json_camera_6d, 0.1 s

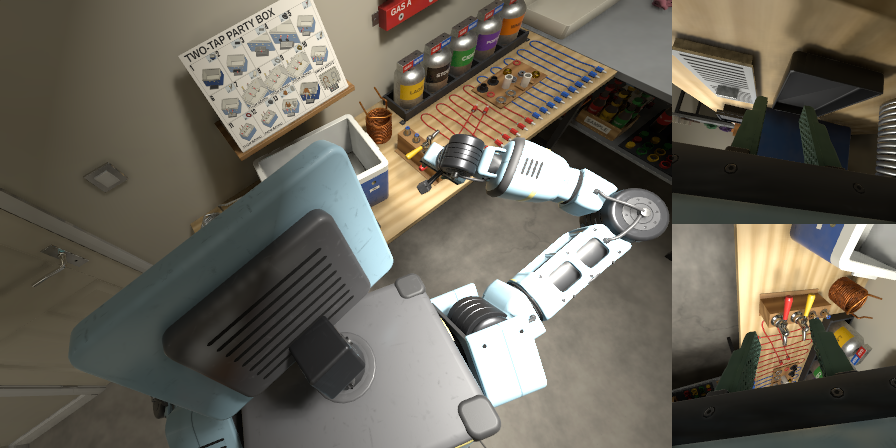R 271 -149 845, 6 -4 100, -84 -54 2, 50. L -381 187 1135, 71 -15 69, -59 -66 46, 34. Base. Camera 1079, -16 -46 -87
{"right": {"position": [0.271, -0.149, 0.845], "rotation": [-0.534, 0.843, 0.065, -0.844, -0.536, 0.025], "gripper": 0.050}, "left": {"position": [-0.381, 0.187, 1.135], "rotation": [-0.389, 0.734, 0.557, -0.592, -0.662, 0.460], "gripper": 0.034}, "base": [0.000, 0.000, 0.000]}

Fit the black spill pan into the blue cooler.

{"right": {"position": [0.271, -0.149, 0.846], "rotation": [-0.534, 0.843, 0.065, -0.844, -0.536, 0.025], "gripper": 0.050}, "left": {"position": [-0.348, 0.172, 1.149], "rotation": [-0.386, 0.736, 0.556, -0.596, -0.659, 0.459], "gripper": 0.030}, "base": [0.000, 0.000, 0.000]}
